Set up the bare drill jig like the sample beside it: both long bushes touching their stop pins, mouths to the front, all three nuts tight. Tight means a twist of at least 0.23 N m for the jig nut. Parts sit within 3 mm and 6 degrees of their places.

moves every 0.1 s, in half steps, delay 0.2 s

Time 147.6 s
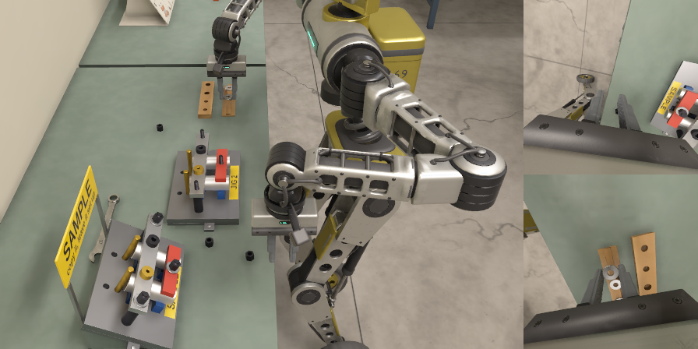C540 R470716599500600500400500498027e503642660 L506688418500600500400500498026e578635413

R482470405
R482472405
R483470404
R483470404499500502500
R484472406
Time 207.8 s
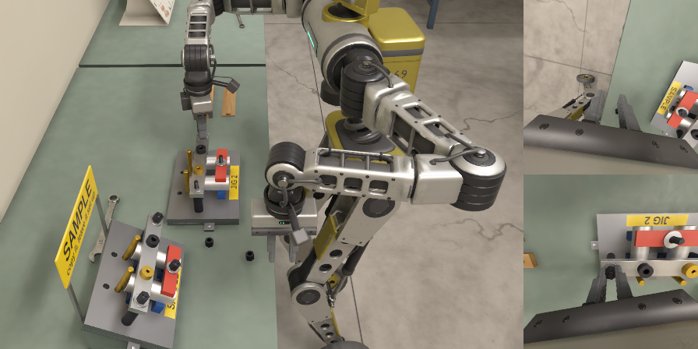C540 R458704535500600500513500401016e460643607 L506688418500600500400500498026e578635413

R501502498499614502500
R501502498499614502500
R501502498499614502500
R501502498497616501500
R501502498497616501500
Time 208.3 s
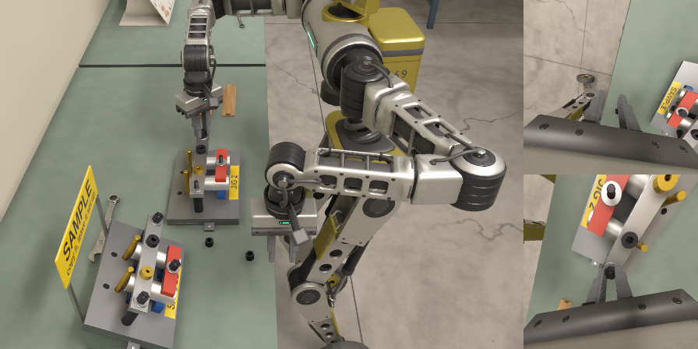C540 R458704535500600501419500441016e460646607 L506689418500600500400500498026e578635413

R501502498499614502500
R501502498499614502500
R501502498499614502500
R501502498499614502500
R501502498499614502500
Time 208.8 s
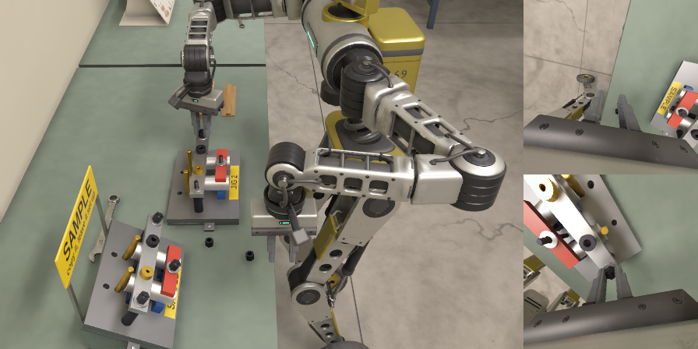C540 R458704535500600500411500545016e460649607 L506689418500600500400500498026e578635413

R501502498499614502500
R501502498499612502500
R501502498499612502500e502510497
R501502498499610502500
R501502498499596502500
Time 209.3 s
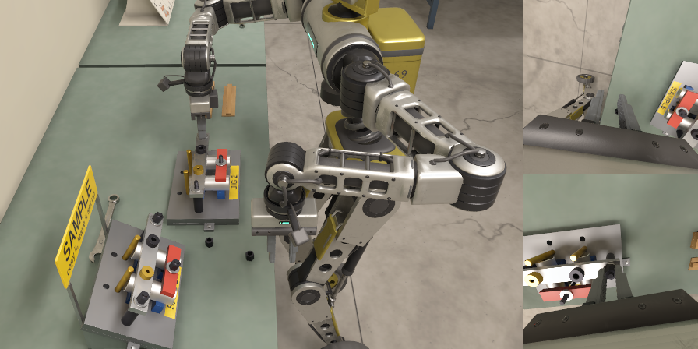C540 R458704535500600500497500600016e461653607 L506689418500600500400500498026e578635413

R501502498500574500500
R501500498500542500500
hold
R501500498498506499500
hold
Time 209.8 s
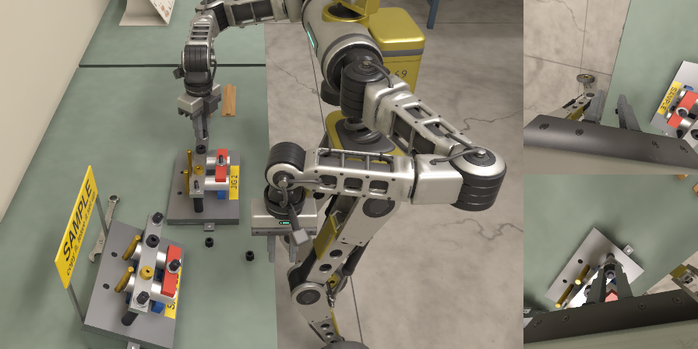C540 R458704535500600500558500581017e462655607 L506689418500600500400500498026e578635413

hold
R501500498500502500514
R501500498500502500511
hold
hold
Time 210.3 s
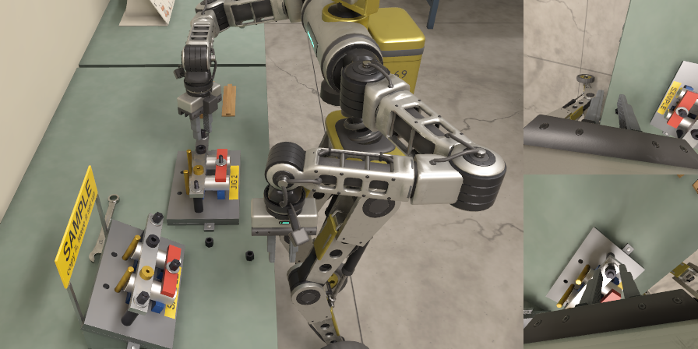C540 R458704535500600500559500581031e462656607 L506689418500600500400500498026e578635413

hold
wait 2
R500470504 L488518523500474500513
R500442512 L477538549500446500500
R504450544 L470550566500430500500
R509470582 L468556574500422500500
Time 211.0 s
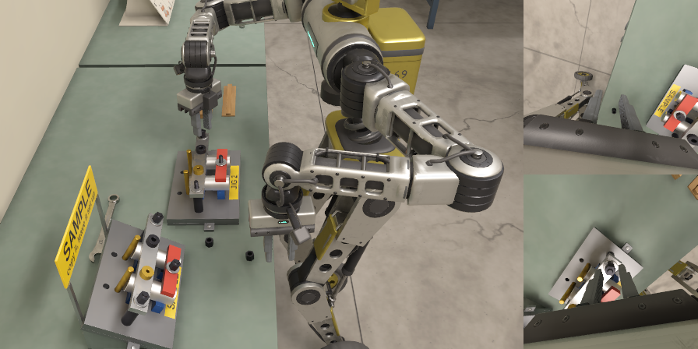C540 R458700536500600500560500580028e462654607 L504691422500600500401500484039e577635413

R511484599 L466558577500416500500
R511490602 L466558577500414500500
R512492600 L467562576500418500500
R514492601 L468564569500424500500
R511492602 L476560551501442503500
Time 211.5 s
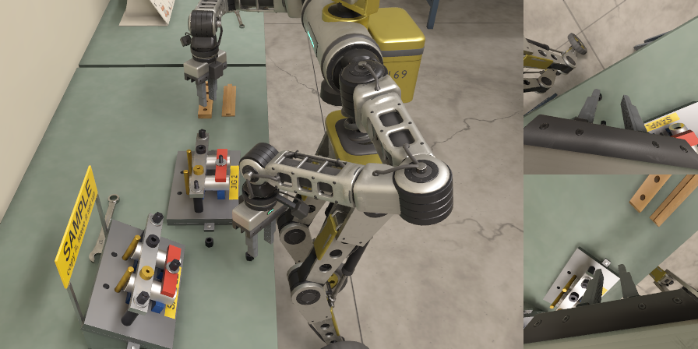C540 R460693559499600500560501580028e468650627 L495707442500600499440500420039e558636407

R512492600 L486550531501464503500
R512492600 L495528513500482500500
R512492600 L500508504
R512492600 L500500500
R512492598
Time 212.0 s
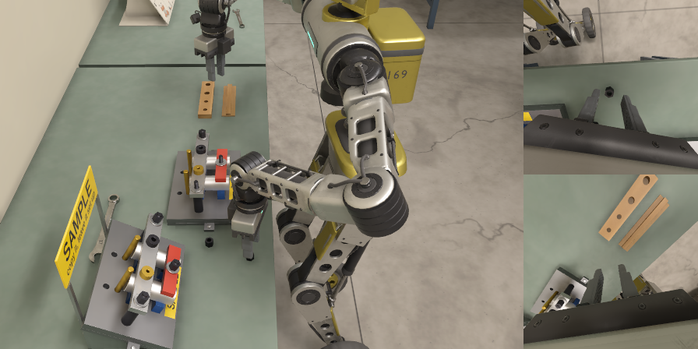C540 R464690587499600500560501580028e490645652 L490720452500600499474499403039e541642406

R509494582
R507496562
R503498534
hold
hold
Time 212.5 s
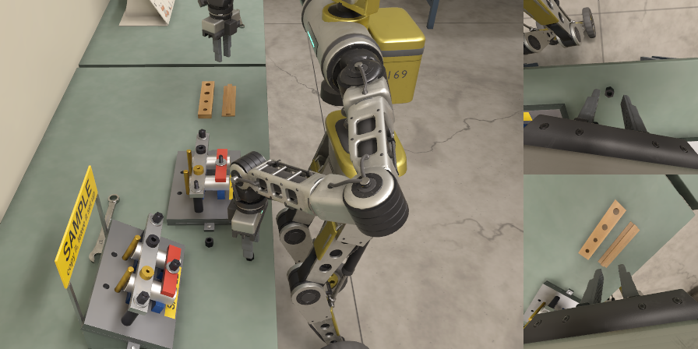C540 R467689609500600500560500580028e514637663 L491720452500600499474500403039e541642406

R500500500
L500502500
L496518502500496500500
L495532504502494501500
L495536504502496501500e480504502
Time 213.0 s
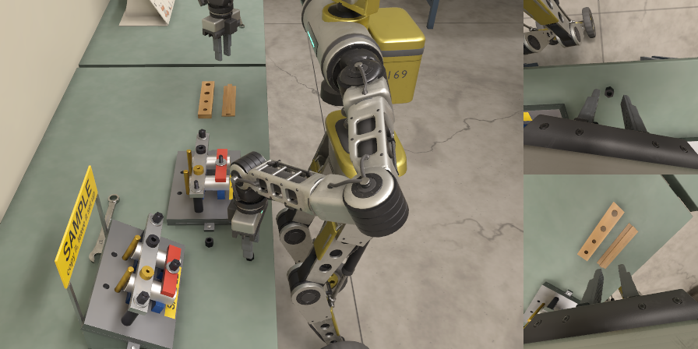C540 R467689610500600500560500580028e515637663 L490720452500600499475499403039e541642406

L497530501e485504502
L500516500
hold
R500500500 L500500500
L500500500500498500461
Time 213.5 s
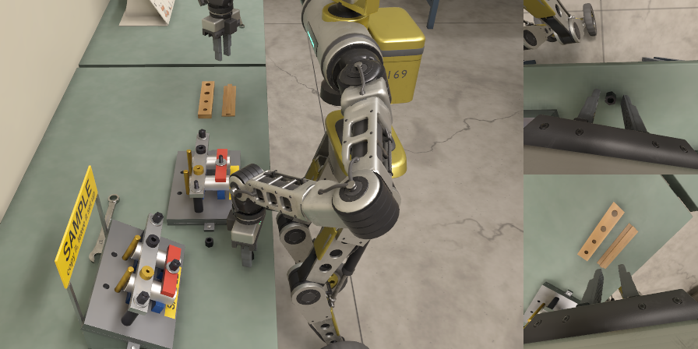C540 R467689610500600500560500580028e515637663 L490728453500600500477500403039e537644407

hold
hold
hold
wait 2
L500472500
L498442503
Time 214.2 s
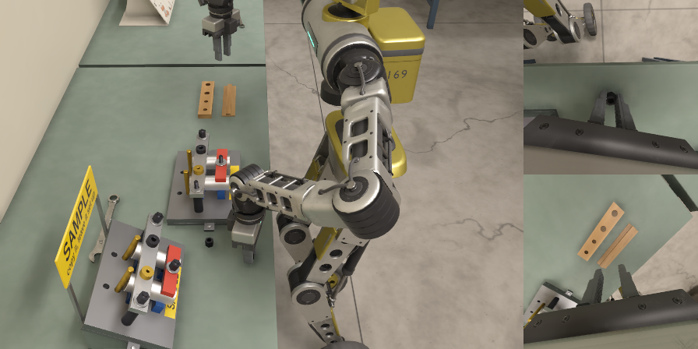C540 R467689610500600500560500580028e515637663 L490728453500600500478500402016e537644407

L494426518500492500500
L488424535498482499500
L481438559498470499500
L475456576500460500500e416502515
L472468586500456500500e399502526
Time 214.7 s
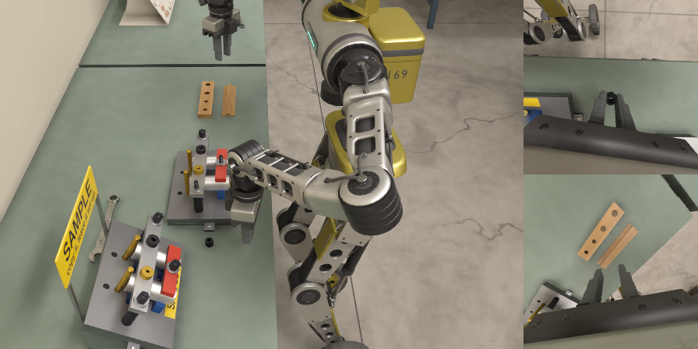C540 R467689610500600500560500580028e515637663 L488713457500600500485500401016e537641407

L471474588501456498500
L470476589503454499500
L470474589502454501500
L471474588499454502500
L471474588500452500500e412496569
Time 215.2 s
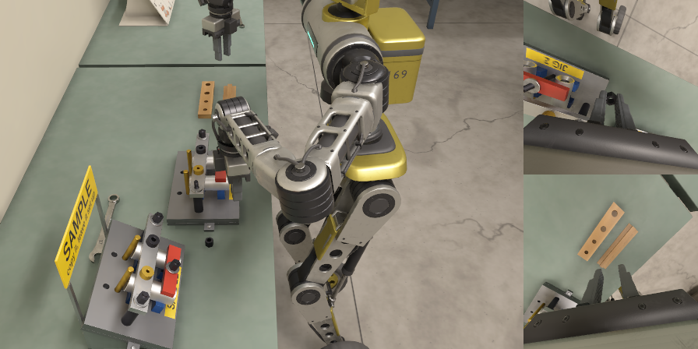C540 R467689610500600500560500580028e515637663 L481703480500600500525500403016e511642415

L470478589502452501500e421490569
L472484586502456501500e433494569
L479500567502466501500e453510558
L487516546502476501500e472512539
L494516522500488500500e487510518
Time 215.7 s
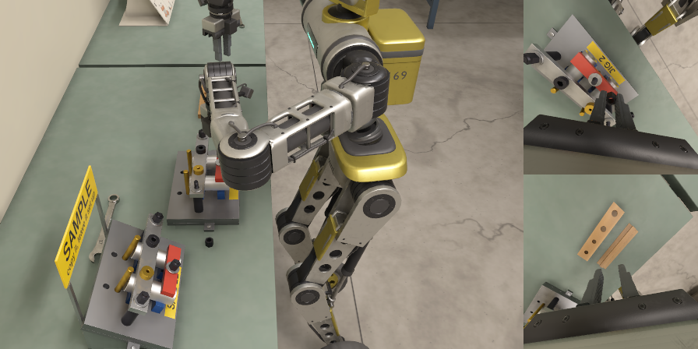C540 R467689610500600500560500580028e515637663 L473697505500600499564499423016e488642434

hold
hold
hold
hold
L499504502
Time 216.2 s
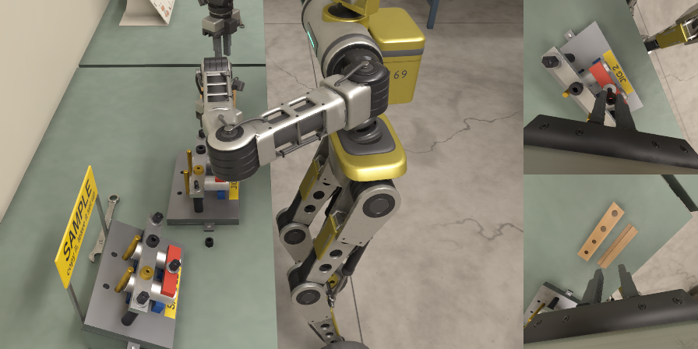C540 R467689610500600500560500580028e515637663 L471699511500600500572500431016e484643440

L499508502
L499510502
L500510500
L500512500
L500512500
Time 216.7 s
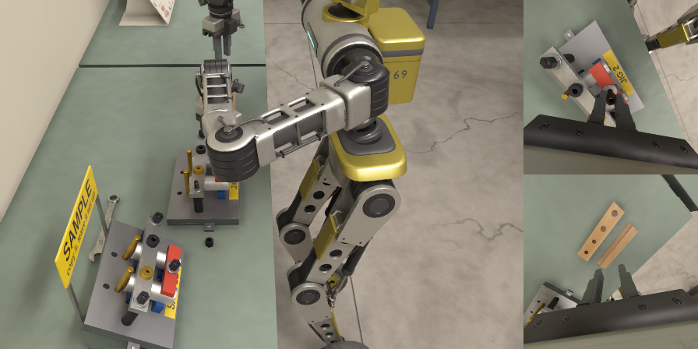C540 R467689610500600500560500580028e515637663 L471701511500600499572500431016e484644440

L500510500
L500510500
L500510500
hold
hold
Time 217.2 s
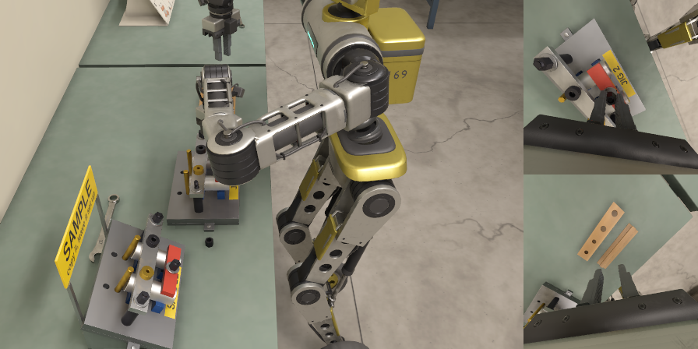C540 R467689610500600500560500580028e515637663 L471704511500600500572500431016e484646440

L501500498500546500500
L500502500500594500500
L500502500500610500500e498486499
L500502500500612500500
L500500500500612500500
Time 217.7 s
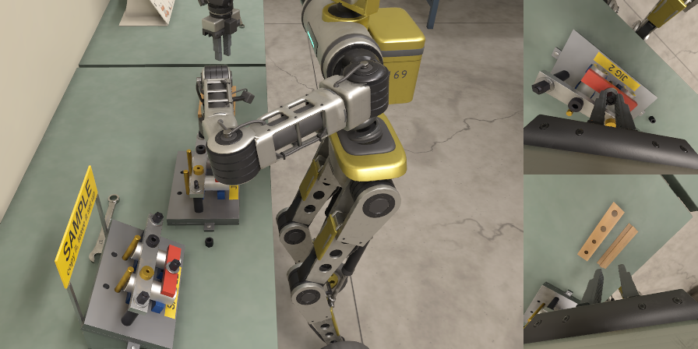C540 R467689610500600500560500580028e515637663 L471704511500600500534500406016e484646440

L500500500500612500500
L500500500500612500500
L500500500500610500500e498484499
L502500501500610500500
L502500501500612500500
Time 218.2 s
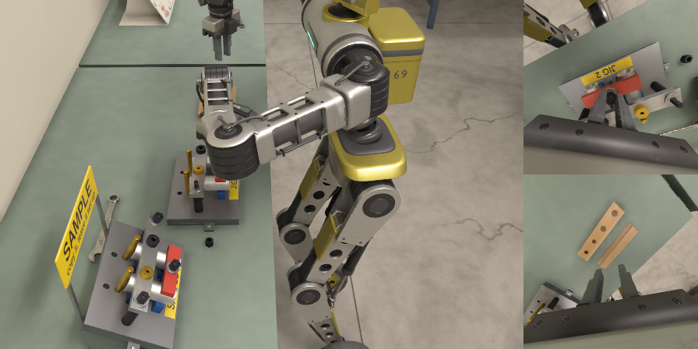C540 R467689610500600500560500580028e515637663 L471704511500600500434500425016e484643440

L502500501500612500500
L502500501500612500500
L502500501500612500500e498488503
L502500501500612500500
L502500501500612500500
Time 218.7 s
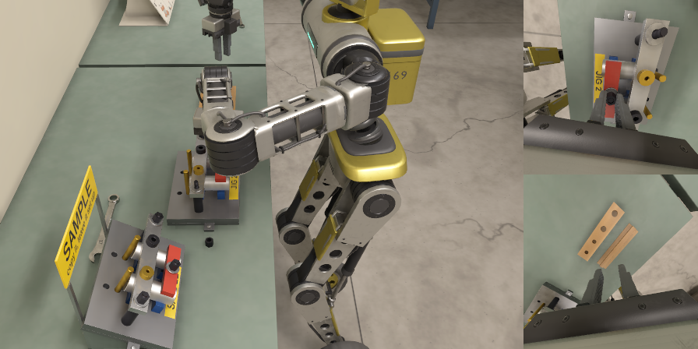C540 R467689610500600500560500580028e515637663 L471705511500600501402500522016e483641440

L502500501500610500500
L502500501500610500500e498490503
L502500501500612500500
L503500499500612500500
L503500499500612500500
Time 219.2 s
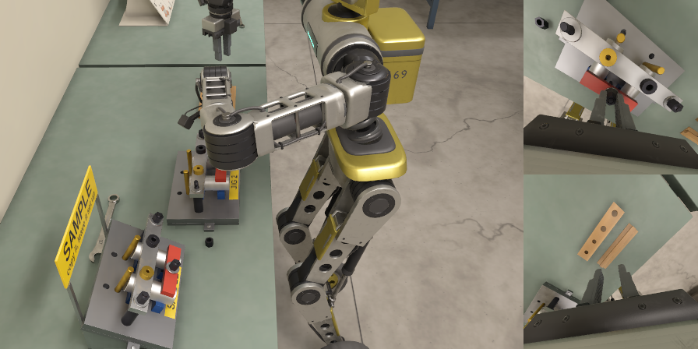C540 R467689610500600500560500580028e515637663 L471705511500600500471500596016e483638441

L503500499500612500500
L503500499500612500500e496490502
L503500499500612500500
L503500499500604500500
L503500499500564500500
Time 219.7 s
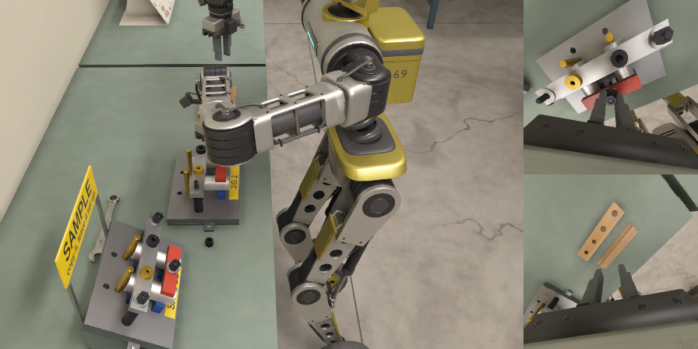C540 R467689610500600500560500580028e515637663 L471705511500600500570500571016e483636441

L503500499500522500500
hold
hold
L503500499500500500515
L503500499500500500509
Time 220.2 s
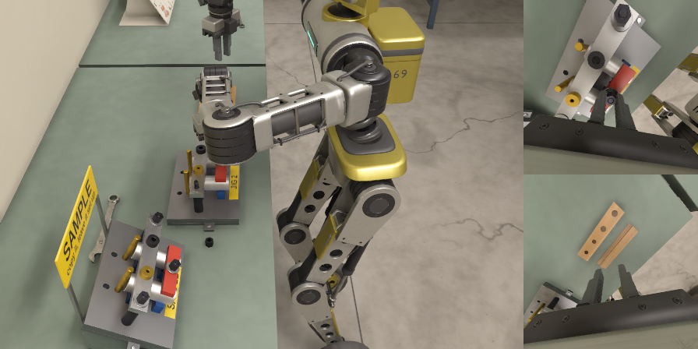C540 R467689610500600500560500580028e515637663 L471705511500600500592500538016e482636441

hold
hold
L497500501500490500500
L497500501500450500500
L500500500500408500500e498502499
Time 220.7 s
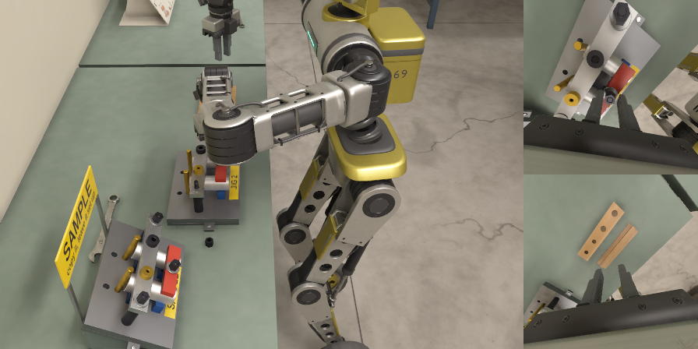C540 R467689610500600500560500580028e515637663 L471705511500600500592500539025e483636441

L500500500500390500500
L500500500500388500500
L500500500500386500500e500502500
L500500500500386500500
L500500500500386500500
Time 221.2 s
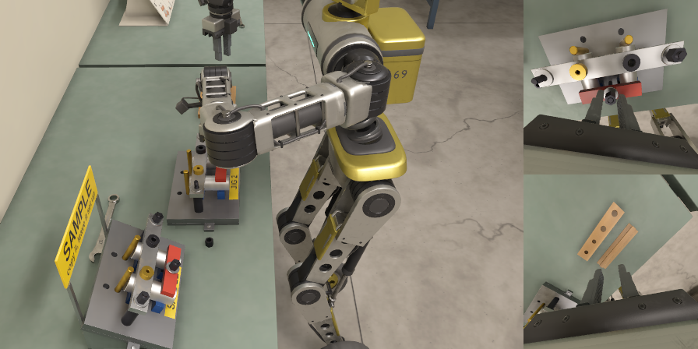C540 R467689610500600500560500580028e515637663 L471705511500600500527500596025e483637441

L500500500500386500500
L500500500499386502500
L500500500500386500500e500502500
L500500500500388500500
L500500500500386500500
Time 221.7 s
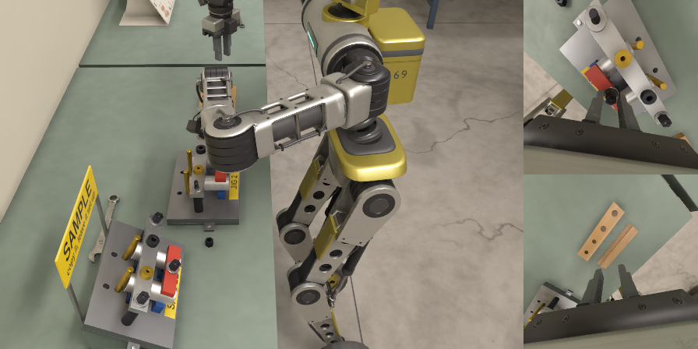C540 R467689610500600500560500580028e515637663 L471705511500600500427500568025e483639440

L500500500500386500500
L500500500500386500500
L500500500500386500500
L500502500500386500500e501504498
L500500500500386500500
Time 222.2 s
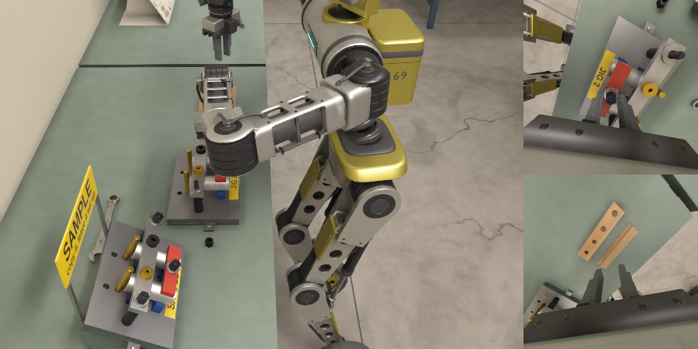C540 R467689610499600500560500580028e515638663 L471705511499600500406500466025e483641440

L500500500500386500500
L500500500500386500500
L500500500500388500500e501506498
L500500500502388501500
L500500500500386500500
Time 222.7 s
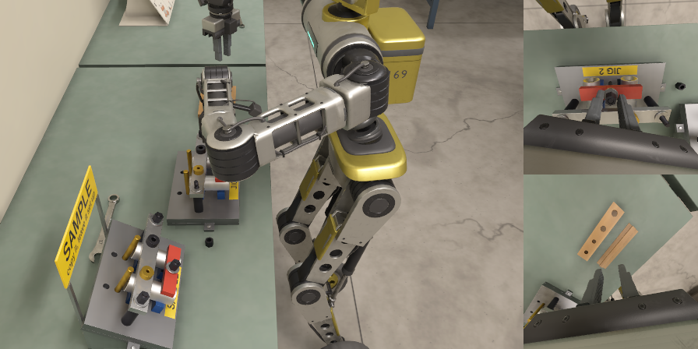C540 R467689610500600500560500580028e515637663 L471705511500600499486499401025e484644440

L500500500500386500500
L500500500500394500475e502510501
L500500500500434500500
L500500500500478500500
hold
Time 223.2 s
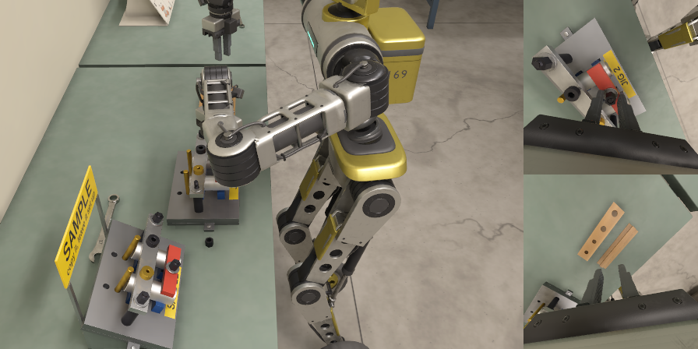C540 R467689610500600500560500580028e515637663 L471705511500600500577500436017e484647440

hold
L500500500500500500500
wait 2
L500500500500548500500
L500500500500598500500
L500500500500614500500e497486501
L500500500500614500500
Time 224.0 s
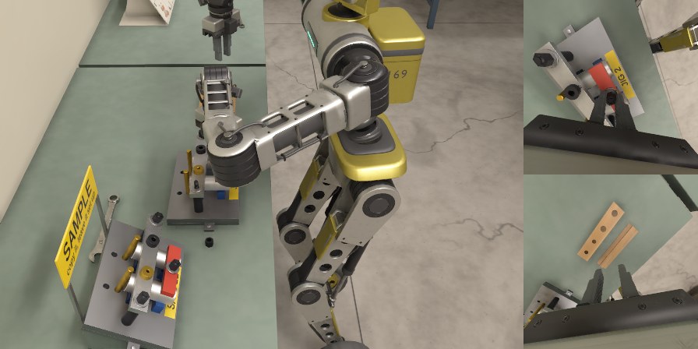C540 R467689610500600500560500580028e515637663 L471705511500600500570500428016e484647440

L500500500500614500500
L500500500500614500500e498484499
L500500500500614500500
L500500500500614500500
L500500500500614500500
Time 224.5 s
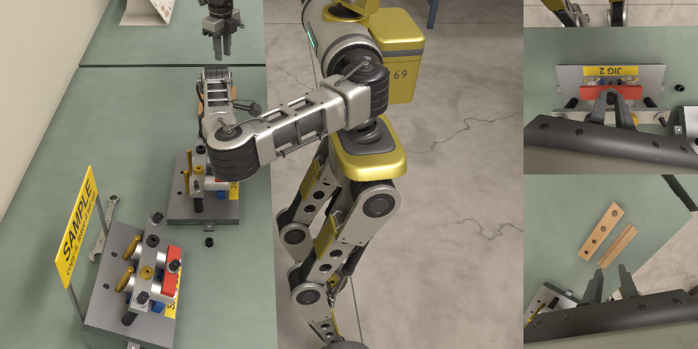C540 R467689610500600500560500580028e515637663 L471705511500600500468500405016e484643440

L500500500500614500500
L500500500500614500500e498490503
L500500500500614500500
L502500501500614500500
L502500501500614500500e498490503
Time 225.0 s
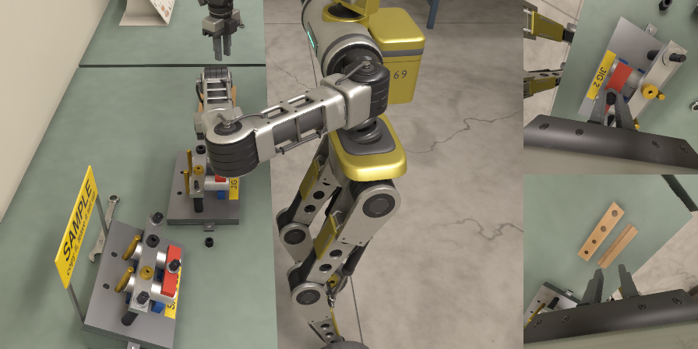C540 R467689610500600500560500580028e515637663 L471705511500600500401500485016e483641440

L502500501500616500500
L502500501500616500500
L502500501500614500500e497486505
L502500501500614500500
L502500501500614500500
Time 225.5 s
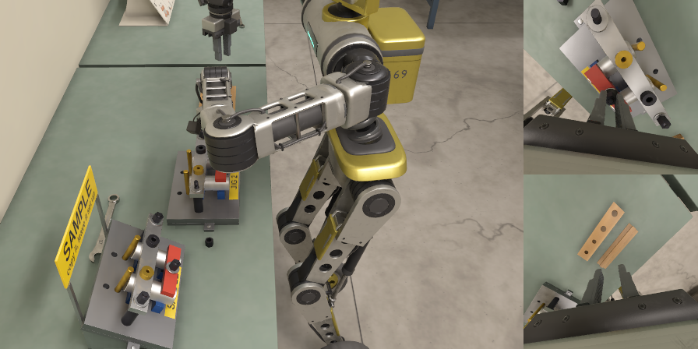C540 R467689610500600500560500580028e515637663 L471705511500600500441500581016e483639440

L502500501500614500500
L503500499500614500500
L503500499500614500500
L503502499500614500500e500492504
L503500499500608500500
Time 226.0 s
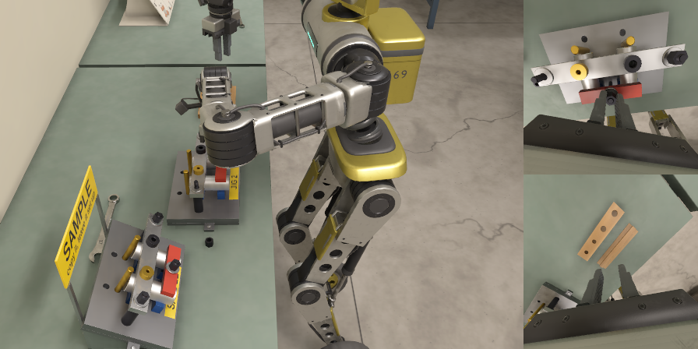C540 R467689610500600500560500580028e515637663 L471705511500600500545500589016e483637441

L501500498500566500500
L501500498500522500500
hold
hold
L501500498500500500515
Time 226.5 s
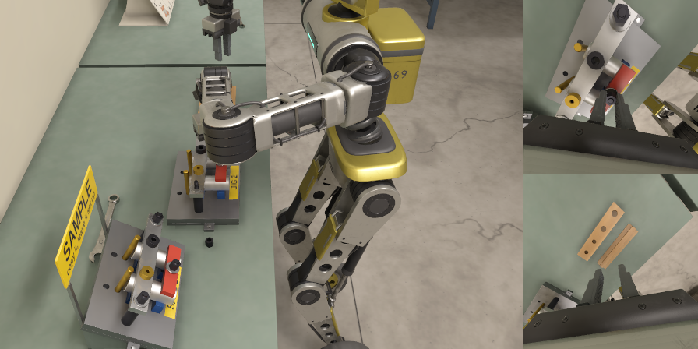C540 R467689610500600500560500580028e515637663 L471705511500600500593500536016e483636441

L501500498500500500509
hold
hold
L500500500500490500500
L500500500500450500500
